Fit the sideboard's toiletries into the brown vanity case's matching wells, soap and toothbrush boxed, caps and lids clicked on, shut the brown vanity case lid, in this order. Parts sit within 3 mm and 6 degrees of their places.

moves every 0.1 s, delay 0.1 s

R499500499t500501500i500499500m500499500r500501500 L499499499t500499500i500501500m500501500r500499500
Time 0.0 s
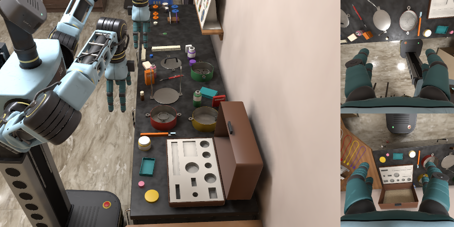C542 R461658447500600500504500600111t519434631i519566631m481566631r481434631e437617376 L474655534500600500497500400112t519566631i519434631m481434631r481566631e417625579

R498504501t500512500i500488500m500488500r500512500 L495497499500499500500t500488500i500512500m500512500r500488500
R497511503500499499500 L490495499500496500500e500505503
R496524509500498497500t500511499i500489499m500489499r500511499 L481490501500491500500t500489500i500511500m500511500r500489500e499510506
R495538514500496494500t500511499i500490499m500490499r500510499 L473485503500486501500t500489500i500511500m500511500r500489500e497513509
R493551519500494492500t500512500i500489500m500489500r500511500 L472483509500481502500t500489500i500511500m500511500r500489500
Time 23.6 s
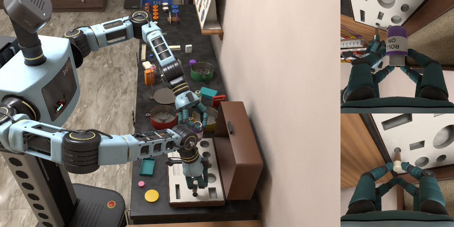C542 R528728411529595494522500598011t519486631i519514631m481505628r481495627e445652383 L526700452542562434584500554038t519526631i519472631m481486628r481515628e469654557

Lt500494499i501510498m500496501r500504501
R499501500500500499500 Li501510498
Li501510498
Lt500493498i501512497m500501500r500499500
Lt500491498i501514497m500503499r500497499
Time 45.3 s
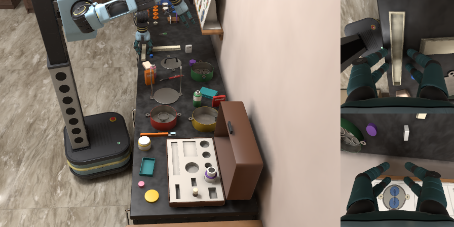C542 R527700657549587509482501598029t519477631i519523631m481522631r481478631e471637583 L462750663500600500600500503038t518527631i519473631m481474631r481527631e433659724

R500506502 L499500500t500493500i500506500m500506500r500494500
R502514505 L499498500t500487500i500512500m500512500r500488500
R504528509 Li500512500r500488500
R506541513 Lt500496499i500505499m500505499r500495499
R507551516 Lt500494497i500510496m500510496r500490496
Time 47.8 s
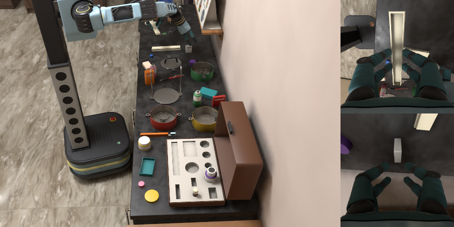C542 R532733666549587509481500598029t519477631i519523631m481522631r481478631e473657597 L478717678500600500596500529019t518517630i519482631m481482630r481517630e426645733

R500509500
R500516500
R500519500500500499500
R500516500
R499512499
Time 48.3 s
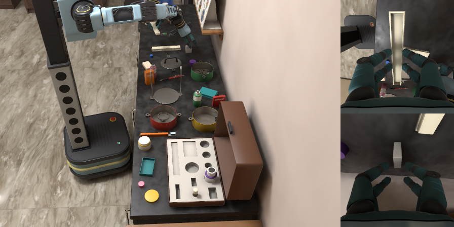C542 R533739666549587509481500598029t519477631i519523631m481522631r481478631e473660599 L478717678500600500596500529019t518517630i519482631m481482630r481517630e426645733

hold
hold
hold
hold
Rt500505500i500496500m500496500r500504500
R499499500501500500500
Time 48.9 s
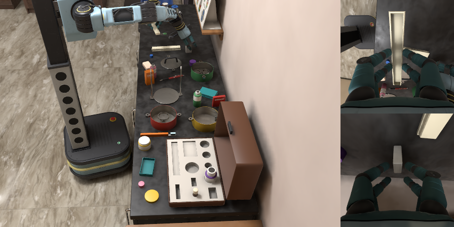C542 R533741666550586509481500598029t519477631i519523631m481522631r481478631e473662599 L478717678500600500596500529019t518517630i519482631m481482630r481517630e426645733

Rt500505500i500496500m500496500
Rt500505500i500496500m500496500r500504500
Rt500505500i500496500m500496500r500504500
Rt500505500i500496500m500496500
Rt500505500i500496500m500496500r500504500 Lt500492498i500516494
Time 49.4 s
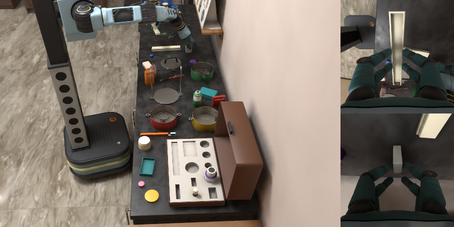C542 R533741667549586510481499598015t519486631i519517631m481516631r481484631e473662599 L478717678500600500596500529019t518517630i519482631m481482630r481517630e426645733

Rt500501500i500501500m500496500r500504500
R498494498500499500500t500499500m500496501
R497488496499498500500t500502499i500499499m500499500 L500498499
R494476490499495501500t500508497i500489497m500493497r500507497e503481483 L501492495
R489466483499491502500t500514494i500480492m500485492r500515493e504471471 L504484490
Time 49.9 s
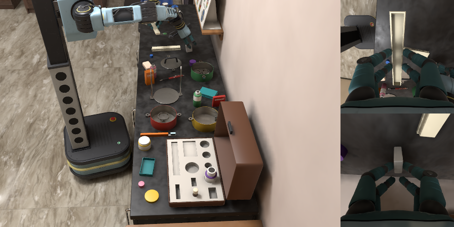C542 R533739666549586510480500598014t519487631i519517631m481512631r481488630e473661598 L478717678500600500596500529019t518518631i519483631m481483630r481518630e426645733

R484459473499486503500t500516492i500474488m500480488r500520489 L508471482
R480459466499483504500m500484491r500515491 L511462476
R478462464499480505500t500515493r500514492 L511463477
R478467464498478505500 L508471482
R479470466497477505500 L504484490
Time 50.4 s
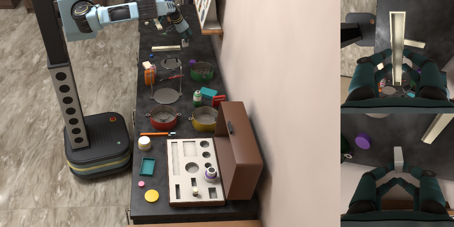C542 R526723654542589519459500591010t519489630i519516631m481505628r481494627e474648580 L482704671500600500596500529019t518518631i519483631m481483630r481518630e429640727

R480473467497477505500
R480474468497478505500
R479475468497478505500
R479475467496478504500
R478475466496477504500e484495465
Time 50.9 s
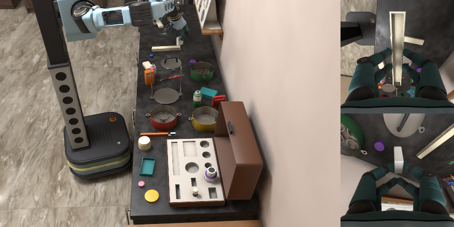C542 R517712640529592527432500573010t519489630i519516631m481505628r481494627e470644560 L483702669500600500596500529019t518518631i519483631m481483630r481518630e430639724

R477473464495477504500
R476473461495478504500
R475472460495480503500
R475473461496482503500
R479478469497487502500
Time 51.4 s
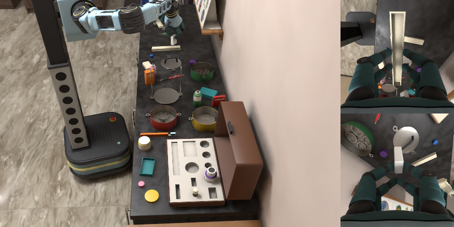C542 R508701624516595528413500549010t519490630i519516631m481505628r481494627e462643544 L483702669500600500596500529019t518518631i519483631m481483630r481518630e430639724

R485485479498491502500
R492492489
hold
hold
hold
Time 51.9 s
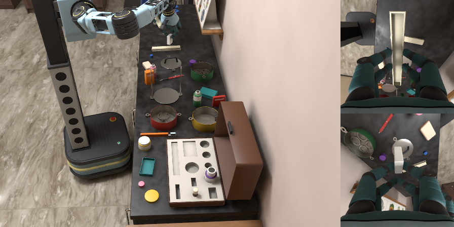C542 R503696617512595528408500539010t519490630i519516631m481505628r481494627e457644536 L483702669500600500596500529019t518518631i519483631m481483630r481518630e430639724

hold
hold
R498499501
L499499502
R498499502
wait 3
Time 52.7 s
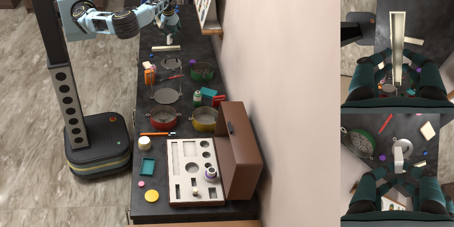C542 R503696617511595528408500539010t519490630i519516631m481505628r481494627e457644536 L483702669500600500596500528019t518518631i519483631m481483630r481518630e430639724

hold
B499495499
Rt500514494i500474487 B498487497
B497477495
B496468493
B494459492
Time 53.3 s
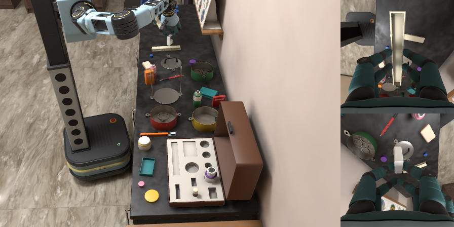C542 R503696613512596527408500540010t519489630i519515631m481505628r481494627e457644531 L484702665500600500596500528019t518518631i519483631m481483630r481518630e431639719

B492452490
B491446489
L498499499 B491442488
B491438487
B490436486
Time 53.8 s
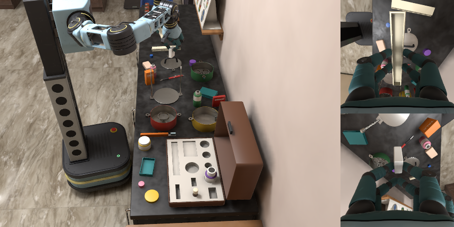C542 R506696582513595527410500543010t519489630i519515631m481505628r481494627e457644503 L488702635500600500597500524019t518518631i519483631m481483630r481518630e438639692

B490435486
B490437487
B491439487
B491443488
B492448489
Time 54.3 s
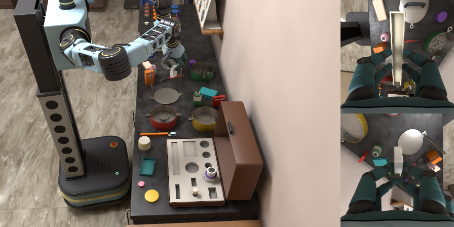C542 R508696542514595527412499548010t519489630i519515631m481505628r481494627e455644466 L493702596500600501598500520019t518518631i519483631m481483630r481518630e445639656

B493455491
B494463492
B496472494
B497481496
B499490498
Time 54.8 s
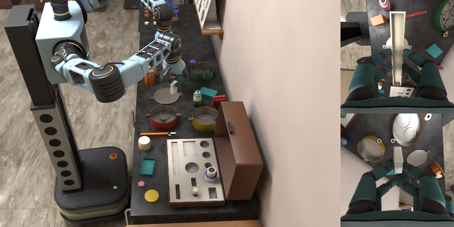C542 R508696516515595526414499550010t519489630i519515631m481505628r481494627e453643442 L494702570500600501599500516019t518518631i519483631m481483630r481518630e448639632

B500494499
B500491498
B499482496
R499500496 B499471494
B499462492
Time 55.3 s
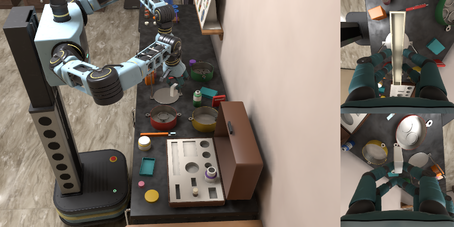C542 R508696511515596525414500551010t519489630i519515631m481505628r481494627e452644435 L495702565500600500599500516019t518518631i519483631m481483630r481518630e450639625

B499454490
B499448488
B498443488
B498440487
B498437486
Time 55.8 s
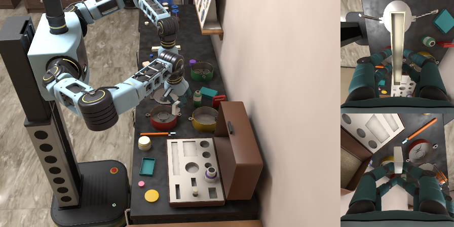C542 R510696481516595525416500554010t519489630i519515631m481505628r481494627e451644409 L499702536500600500599500512019t518518631i519483631m481483630r481518630e456639599

B498436486
B498436486
B498438486
B498441487
B498446488
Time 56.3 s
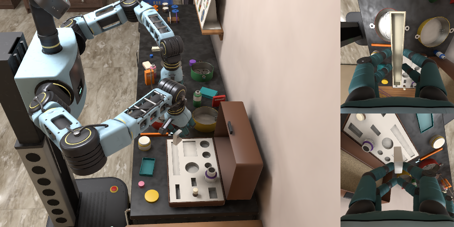C542 R511696442517595525419499558010t519489630i519515631m481505628r481494627e448644373 L503702497500600500600500507019t518518631i519483631m481483630r481518630e463639562

B498452490
B499459491
Li500516493r500486495 B499467493
B500476494
B500485497
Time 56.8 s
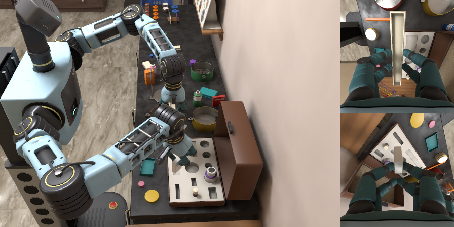C542 R510696413518595524421499561010t519489630i519515631m481505628r481494627e445643347 L504702469500600501600500503019t518518631i519483631m481483630r481518630e466639536

hold
hold
hold
hold
hold
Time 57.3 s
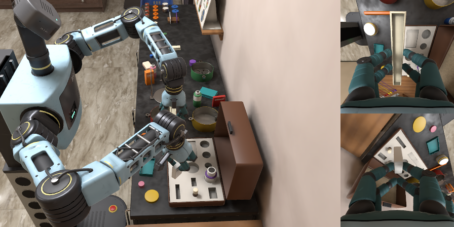C542 R510696410518595524421500562010t519489630i519515631m481505628r481494627e445643343 L504702465500600500600500503019t518518631i519483630m481483630r481518631e467639532

hold
hold
hold
L499501502
L499507499
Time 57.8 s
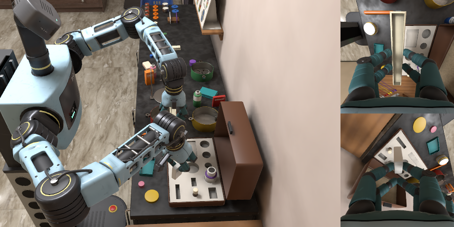C542 R510696409518595524421499562010t519489630i519515631m481505628r481494627e445644343 L504702465500600500600500503019t518518631i519483630m481483630r481518631e467639532

L500517495
L501534490
L503549486500499500500
L504560484
L503564482
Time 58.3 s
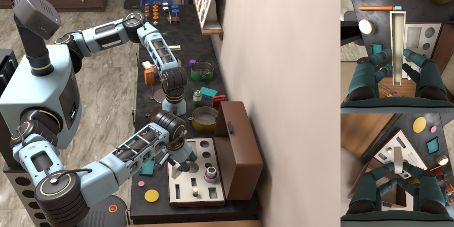C542 R510696409518595524421500562010t519489630i519515631m481505628r481494627e445644343 L505711462500600501600500503019t518518631i519483630m481483630r481518631e469644528

L503563484499499499500
L502558486
L501543491
L500528495
L499513499
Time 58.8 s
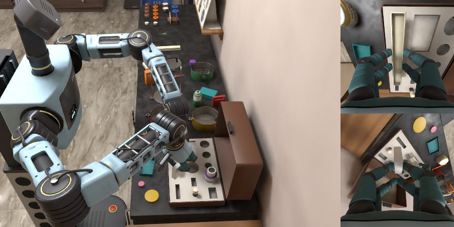C542 R510696409518595524421500562010t519489630i519515631m481505628r481494627e445644343 L506737455499600500600500504019t518518631i519483630m481483630r481518631e472657519

hold
L499501501
hold
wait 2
Rt500514494i500474486
hold
